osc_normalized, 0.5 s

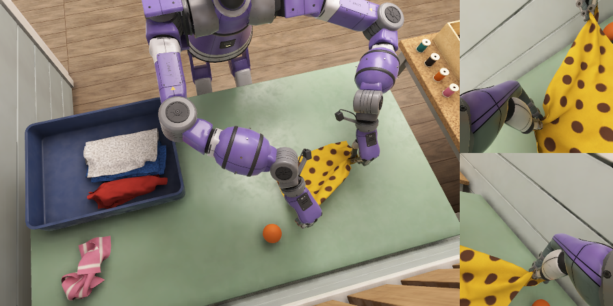R 664 75 135, 9 4 -99, 93 35 10, 0, tips 12 46 124, 21 49 125, 2 50 127, -12 47 122. L 519 322 70, 0 0 -100, -100 -7 0, 0, tips 13 -39 125, 20 -51 126, 3 -50 125, -13 -47 122. Base. Camera 766 -184 1040, -36 10 -93, 25 97 1

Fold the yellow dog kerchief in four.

[-0.213, -0.020, 0.262, 0.096, 0.017, -0.063, 1.00, 0.000, 0.000, 0.000, 0.000, 0.000, 0.000, 0.000, 0.000, 0.000, 0.000, 0.000, 0.000, -0.052, -0.024, 0.101, 0.001, 0.000, -0.026, 1.00, 0.000, 0.000, 0.000, 0.000, 0.000, 0.000, 0.000, 0.000, 0.000, 0.000, 0.000, 0.000, 0.000, 0.000, 0.000]
